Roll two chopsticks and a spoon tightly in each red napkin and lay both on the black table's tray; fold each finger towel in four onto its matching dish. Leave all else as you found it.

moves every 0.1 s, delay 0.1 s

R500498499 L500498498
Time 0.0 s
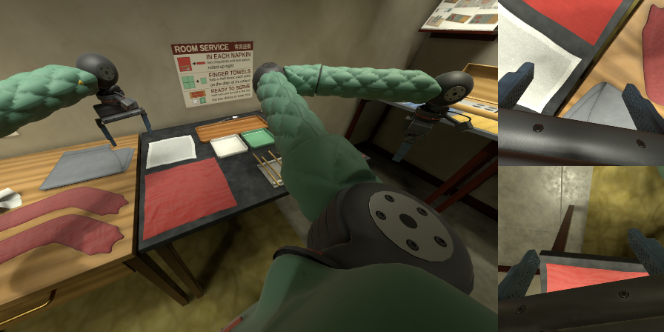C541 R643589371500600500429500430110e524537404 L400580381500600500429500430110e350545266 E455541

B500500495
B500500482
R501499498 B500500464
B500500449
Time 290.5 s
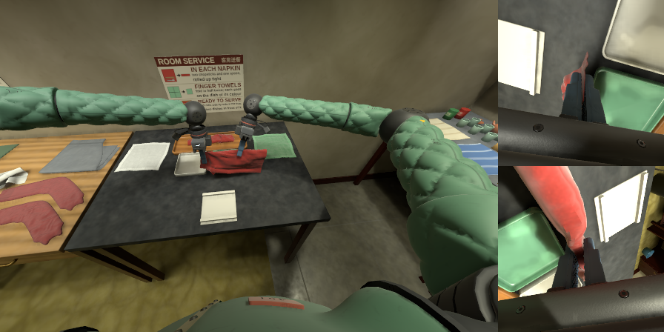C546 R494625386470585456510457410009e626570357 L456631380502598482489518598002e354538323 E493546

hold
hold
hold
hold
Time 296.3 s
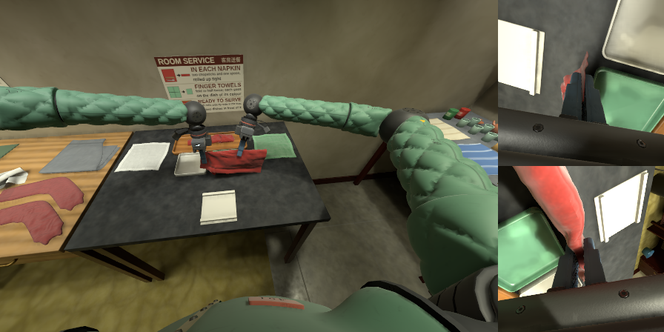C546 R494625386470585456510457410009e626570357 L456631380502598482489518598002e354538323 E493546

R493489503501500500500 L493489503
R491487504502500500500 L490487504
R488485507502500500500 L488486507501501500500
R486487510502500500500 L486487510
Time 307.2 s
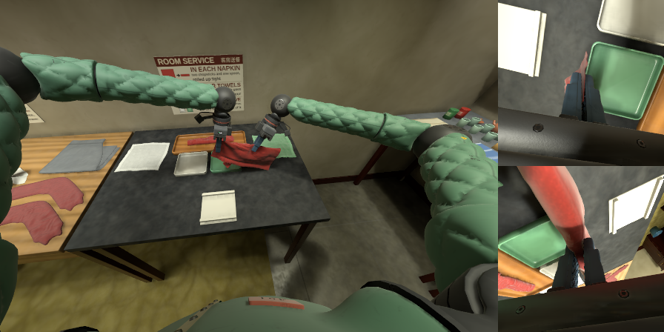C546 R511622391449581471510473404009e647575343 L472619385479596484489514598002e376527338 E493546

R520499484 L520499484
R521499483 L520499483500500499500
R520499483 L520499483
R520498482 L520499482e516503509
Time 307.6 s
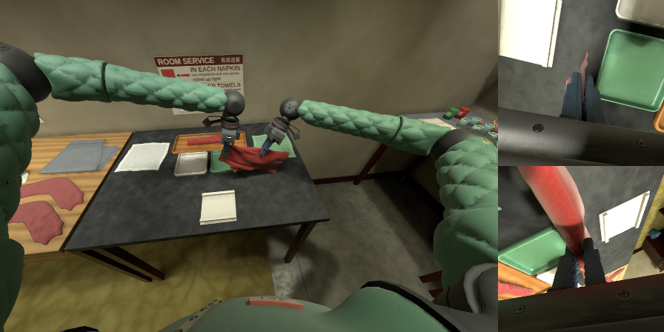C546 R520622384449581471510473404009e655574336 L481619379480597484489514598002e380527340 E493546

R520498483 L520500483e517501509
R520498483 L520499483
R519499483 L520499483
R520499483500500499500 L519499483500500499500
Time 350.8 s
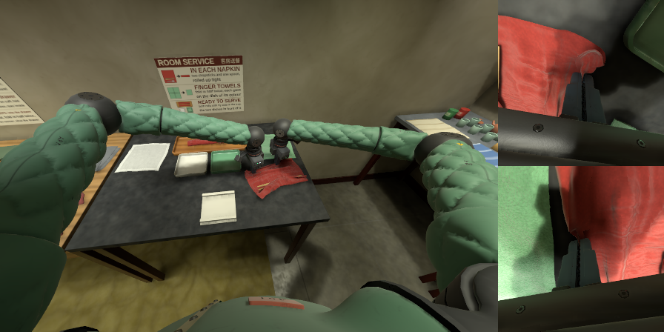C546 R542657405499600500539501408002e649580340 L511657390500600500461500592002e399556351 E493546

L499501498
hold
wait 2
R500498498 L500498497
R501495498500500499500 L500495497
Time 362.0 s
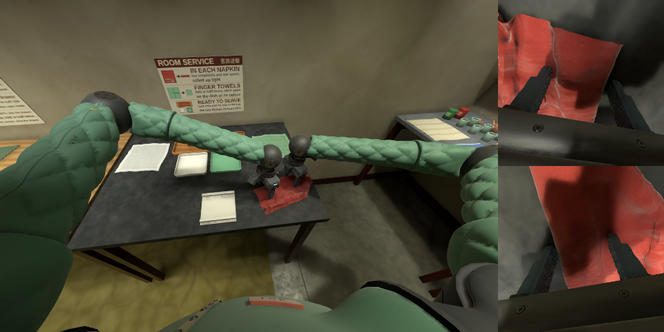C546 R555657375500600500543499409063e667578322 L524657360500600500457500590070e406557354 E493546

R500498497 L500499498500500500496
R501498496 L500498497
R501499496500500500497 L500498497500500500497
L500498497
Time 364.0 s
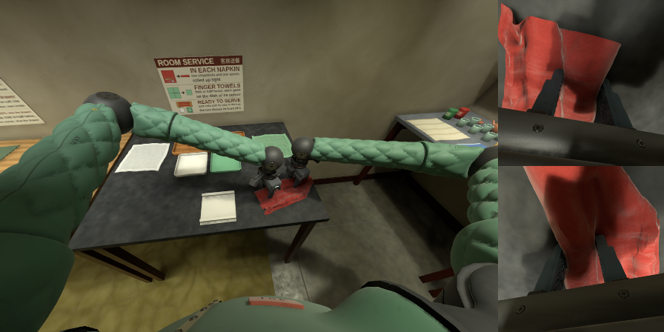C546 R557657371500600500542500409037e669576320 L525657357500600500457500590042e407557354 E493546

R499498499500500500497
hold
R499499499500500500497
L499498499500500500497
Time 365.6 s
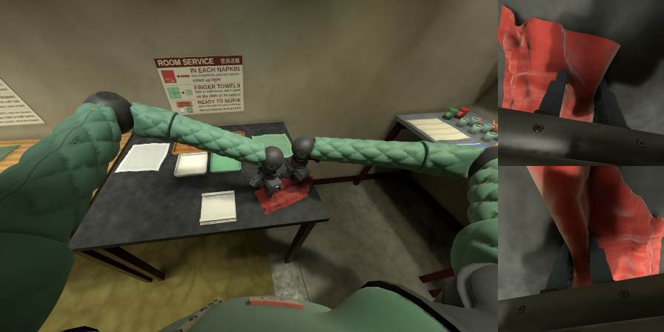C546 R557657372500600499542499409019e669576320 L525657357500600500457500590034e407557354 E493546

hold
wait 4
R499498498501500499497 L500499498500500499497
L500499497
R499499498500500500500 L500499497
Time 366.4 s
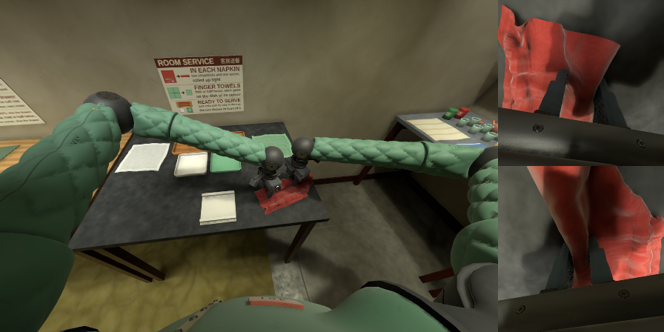C546 R557657371500600500542500409019e669576320 L526657357500600500457500590034e407557354 E493546

R500499499500500500497 L500499497500500500497
R500499499500500500500 L500499497500500500497
R500498498500500500497 L500499497500500500497
L500499497500500500497
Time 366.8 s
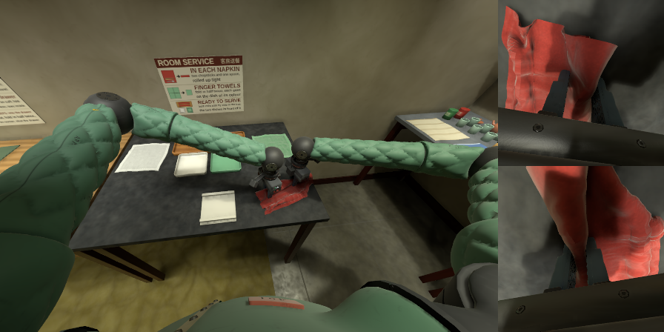C546 R557657371500600500542500409013e669576320 L526657356501600500457500590029e407557354 E493546

R500498498500500500497 L501499497500500500497
L501499497500500500497
L500499497500500500497
hold
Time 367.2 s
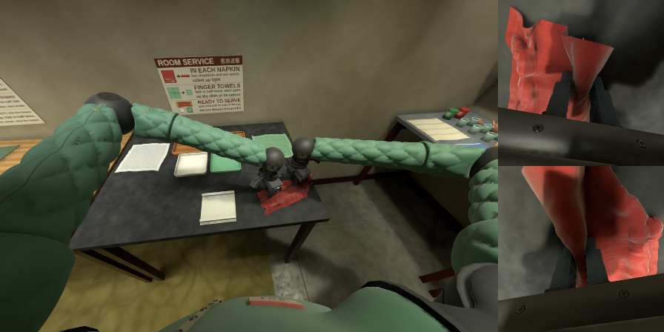C546 R557656371500600500542500409012e669576319 L526657356501600500457501590024e408557354 E493546

L499499498500500500497
hold
R499499499 L500498498500500500497
hold
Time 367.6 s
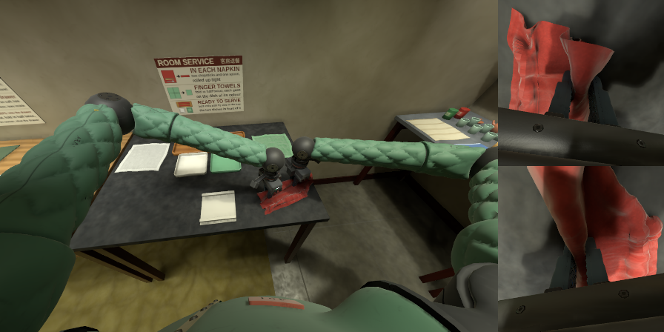C546 R557656371500600500542500409012e669576319 L526657355501600499457501590021e408558354 E493546

R499499498500500500497 L500499500501500500497
L499499499501500500497
L499498499
R499499499500500500497 L499498499500500500497
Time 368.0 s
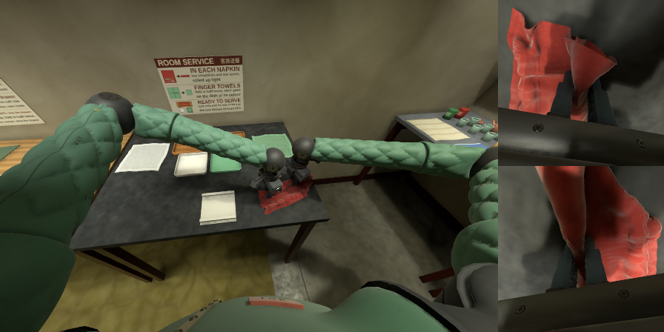C546 R557657371500600499542499409011e669576319 L526657355500600500457500590018e408557354 E493546

hold
L500499499500500500497
hold
hold
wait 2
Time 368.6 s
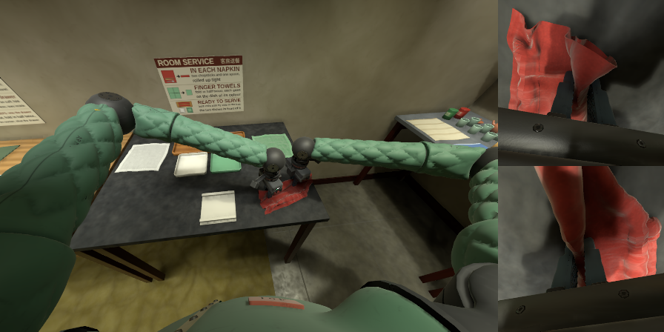C546 R557657371500600499542499409010e669576319 L526657355500600500457500590018e408557355 E493546

R499495499 L500495498
R499491499 L500491498
R499486499 L499486498
R499482498 L499482497e498492500
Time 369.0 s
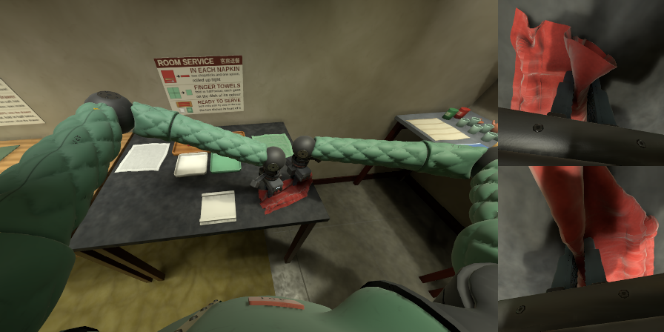C546 R557655370500600499542499409010e670576319 L526655355500600500457500590018e408557354 E493546

R499478497 L499478497e498489500
R498476497 L498476498e498487500
R497475498500501500500e499499502 L497476499500502499500e496488499
R495475498500502500500e497495505 L495476500500503499500
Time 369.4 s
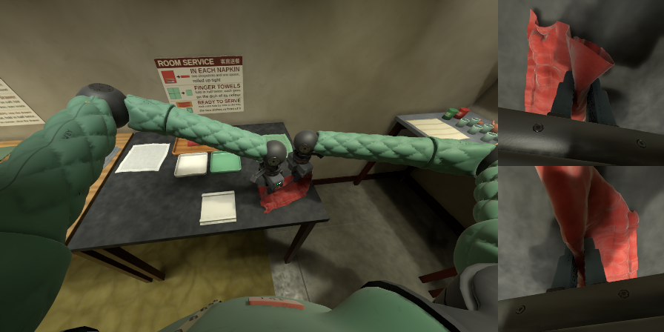C546 R557647370500600499542499409010e671573319 L526647355500600500457500590017e407551354 E493546

R494475498500503500500 L493475501500504500500
R492476498500504500500 L491476501500504500500
R491476499500505500500 L490477502500504500500
R489477499500505500500 L488478503500505500500
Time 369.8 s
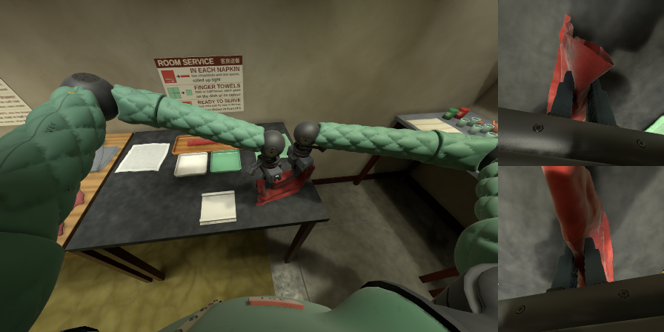C546 R555637369500600499538499407010e670570320 L523638356500600500462500592017e403545353 E493546

R487480501500505500500 L486481505500505500500
R485482503501505500500 L484483507500505500497
R483485504501504500500 L482486509499505500500
R482489504500504500500 L481490509499504500500
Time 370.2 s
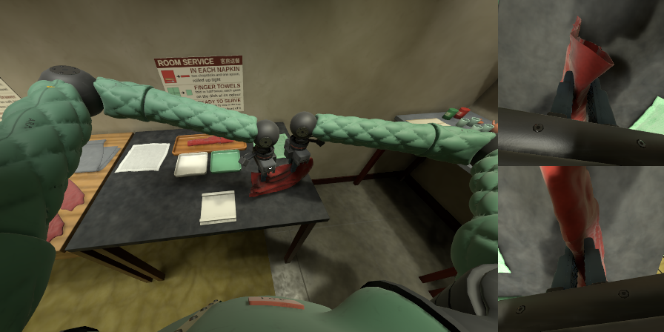C546 R550630370500600500531500405010e667569324 L518630358500600500468500595017e397541351 E493546

R481492505500504500500 L480492510500504500500
R480493506500504500500 L480493510500504500500e486498494
R482494506500504500500 L481494510500504500500e487498494
R484494505500504500500 L484495508500503499500
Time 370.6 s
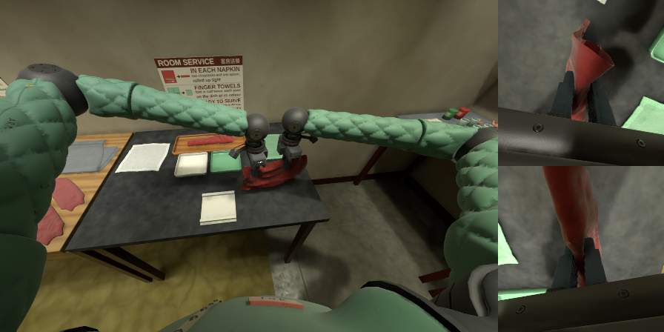C546 R543628373500600499526499404010e662570330 L510628363500600500473500596017e390539348 E493546

R488496503 L488496505500502499500
R491495502 L491496504500502500500
R495498501501501500500
hold
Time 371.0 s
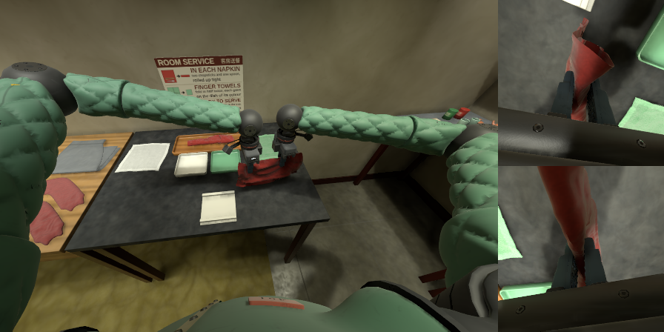C546 R539626374500600499523499403010e659569334 L506626366500600500476501597017e386538345 E493546

R499499499
hold
hold
hold
hold
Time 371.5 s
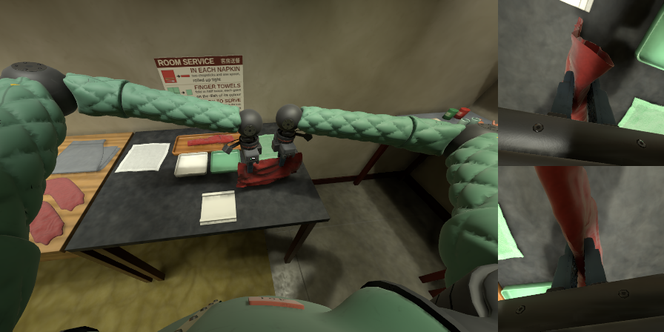C546 R539626374500600500523500403010e658570334 L505626366500600500477500597017e385537345 E493546

hold
hold
hold
hold
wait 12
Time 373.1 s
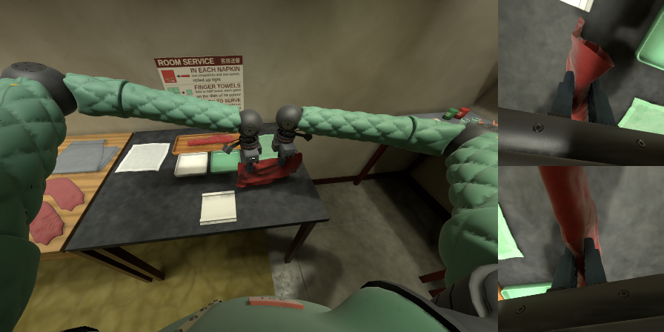C546 R539626374500600500523500403010e658570334 L505626366500600500476500597017e385537345 E493546

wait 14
L499498499
R499498501 L500498501
R500499502500501500500 L501499503500501500500
R502500505500502500500 L502500506500502500500
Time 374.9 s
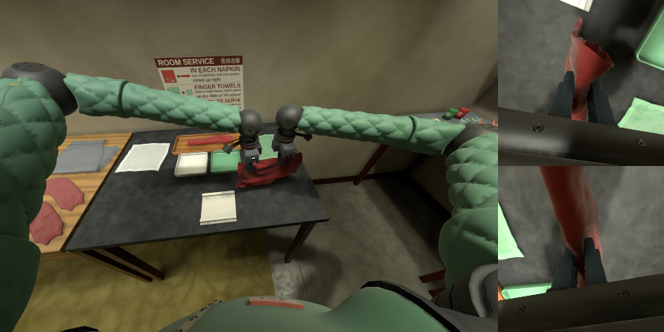C546 R539626375500600500523500403010e658570334 L506627366500600500477500597017e386538345 E493546

R503501506500502500500 L503500509500503500500
R504501509500503500500 L504500511500503499500
R504501510500503500500 L504501513501503499500
R504501510500504500500e498499502 L504501513501503500500
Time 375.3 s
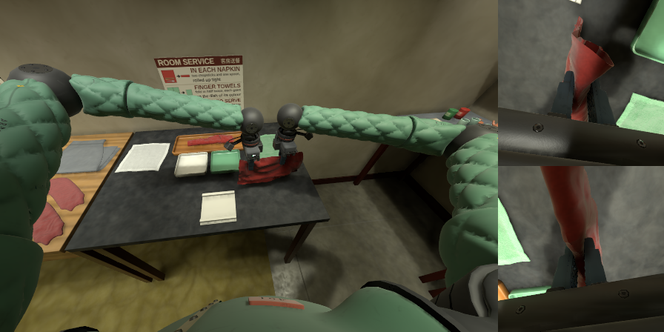C546 R541627378500600499519499402010e658570334 L507627371501600499480501598017e387539346 E493546

R504501509500504500500 L504501513500503500500
R505500510500503500500 L505501514500504500500
R504501510500503500500 L504501514500504500500e511504505
R504502509501504500500 L504502513500504500500
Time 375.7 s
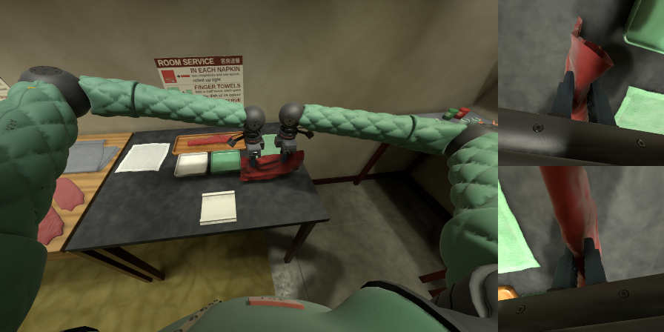C546 R543628382500600499515499401010e659569334 L509629377500600500485500599017e390540347 E493546

R504504508501504500500 L504503512500504499500
R504507504500503500500 L504507507
R503510500 L503510502
R501512496 L502512496501501500500
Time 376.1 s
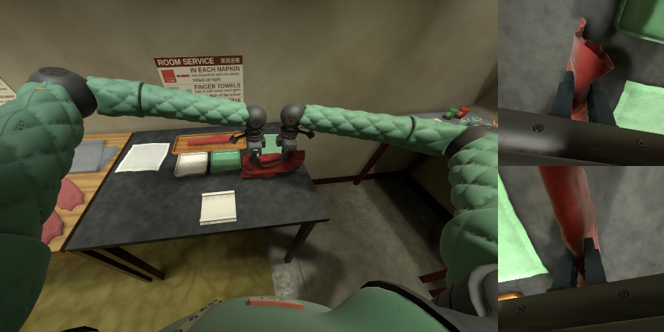C546 R545631385500600499510499400010e659570333 L511631381501600499489501599017e393541349 E493546

R500513493 L501512493501501500497
R500513491 L501512490
R500512490 L501512490
R500511489 L501511489
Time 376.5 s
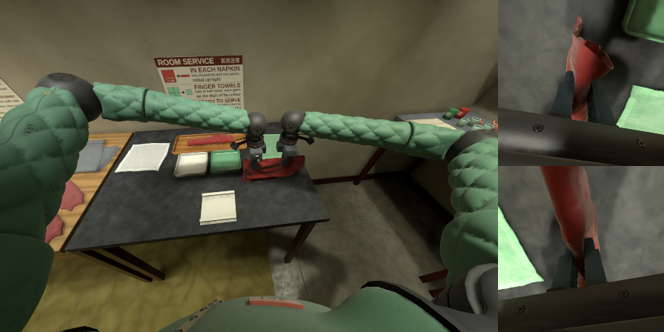C546 R546637383500600499510499400010e660572331 L511637379500600500490500599017e394544349 E493546

R500510489 L500510489
R500510488 L500510488e505509502
R500509488 L501510487e504506502
R500509488 L501509487
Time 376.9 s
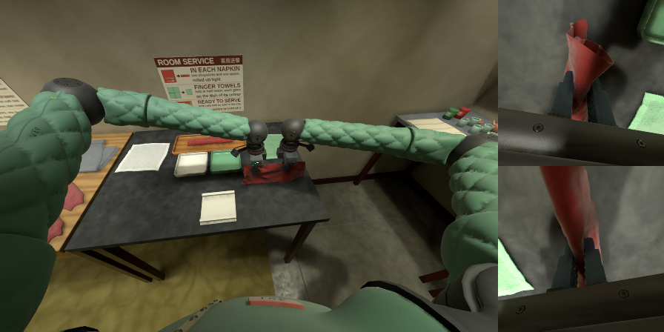C546 R546642378500600499510499400010e661574330 L512642375500600500490500600017e394547350 E493546

R500508488 L501508487
R501509487501500500500 L501509487501500500500
R501508487503500500500 L501508487502500500500
R501508487505501500500 L501508486504500500500
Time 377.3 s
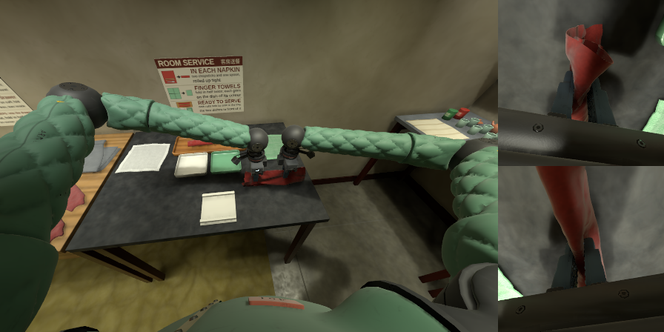C546 R547647374500600500510500400010e662577328 L512647370500600501490499599017e394550350 E493546

R500507487505501500500 L501507486505500500500
R500507486505500501500 L501506486505500501500
R500506487506500501500 L501506487505500501500
R501506487506500501500 L501506487506500500500
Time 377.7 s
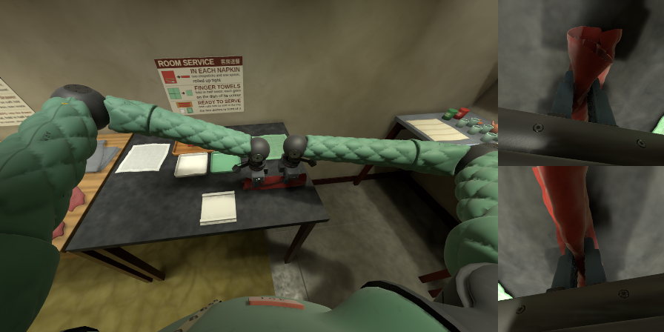C546 R547650369499600507509507401010e665578325 L513651365499600508490492599017e395551350 E493546

R500506488506500501500 L501506488507500500500
R500505489509500501500 L500504489509500501500
R500503491512500501500 L500502491511500501500e510499504
R500502492513500501500e506502493 L501501492512500501500e512498504
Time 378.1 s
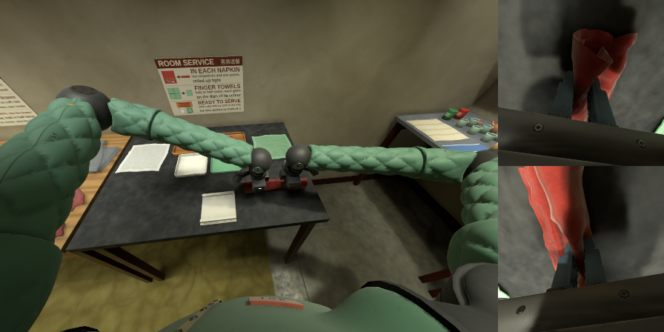C546 R548653365498598518509519402010e668580321 L513653361498598519490481598017e397552351 E493546

R500502492513500501500 L501502492513500501500
R499501493512500501500 L500502493512500501500
R499501494510500501500 L500501493510500501500
R499500496508500501500 L500501494508500501500
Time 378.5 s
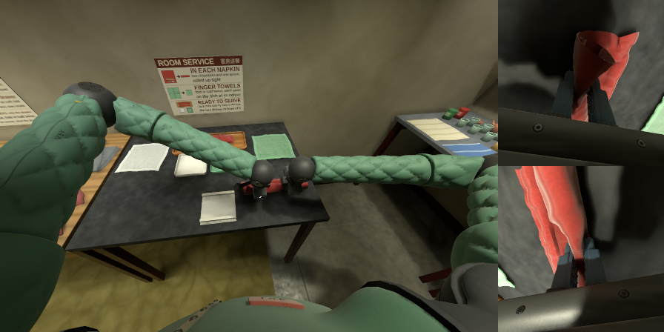C546 R548654362497594535509535407010e670580317 L513654358497593535490464593017e401550353 E493546

R499500497506500501500 L500500496506500501500
hold
R499499498
R499498499501500500500
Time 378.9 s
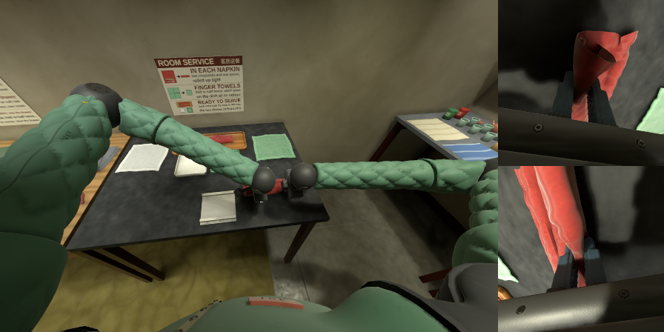C546 R548654361496591541508541409010e671582315 L513654357495591542490458590017e404551354 E493546

hold
hold
hold
hold
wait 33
